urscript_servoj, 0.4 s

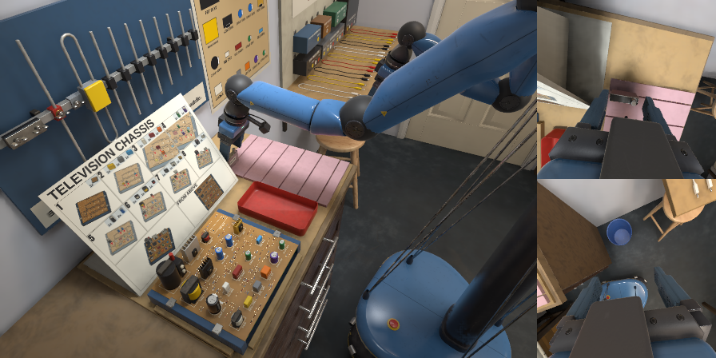R joints -10 -3 122 -3 -102 9, 456 -159 117, 30 0 -96, 0 -100 0, 94. L joints 10 35 61 0 -81 2, 686 326 78, 26 5 -97, 21 -98 0, 62. Torso joints 811. Base. Camera 64 842 707, 49 -53 -69, -76 -64 -4
servoj([-0.1789, -0.0514, 2.1212, -0.0523, -1.7738, 0.1568]) # right
rq_move(0) # right
servoj([0.1783, 0.6109, 1.0584, -0.0062, -1.4056, 0.0300]) # left
rq_move(87) # left
set_torso([0.811])
set_base([0.000, 0.000, 0.0000])

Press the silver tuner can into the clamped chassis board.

servoj([0.1837, 0.6150, 1.0023, -0.0048, -1.3541, 0.0254]) # left
set_base([0.000, 0.000, 0.0001])
